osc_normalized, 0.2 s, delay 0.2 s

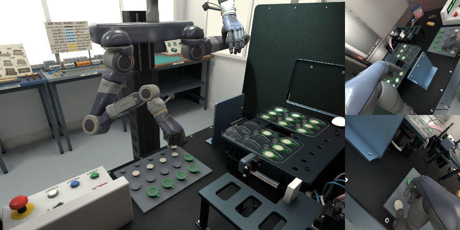R 362 -126 829, 0 0 -100, 97 23 0, 19, tips 17 23 106, 17 71 107, 6 43 74, -10 40 66, -21 40 59. L 310 212 1175, 0 0 -100, -89 47 0, 96, tips 15 12 123, 21 -106 124, 4 -106 125, -13 -107 122, -28 -104 102. Base. Camera 937 -563 1323, -72 54 -44, 60 80 0

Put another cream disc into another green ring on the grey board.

[0.002, 0.001, -0.004, -0.001, -0.007, 0.002, 0.59, 0.000, 0.000, 0.000, 0.000, 0.000, 0.000, 0.000, 0.000, 0.000, 0.000, 0.000, 0.000, 0.000, 0.000, 0.000, 0.000, 0.000, 0.000, 0.000, 0.000, 0.000, -1.00, 0.000, 0.000, 0.000, 0.000, 0.000, 0.000, 0.000, 0.000, 0.000, 0.000, 0.000, 0.000, 0.000, 0.000, 0.000, 0.000, 0.000, 0.000]
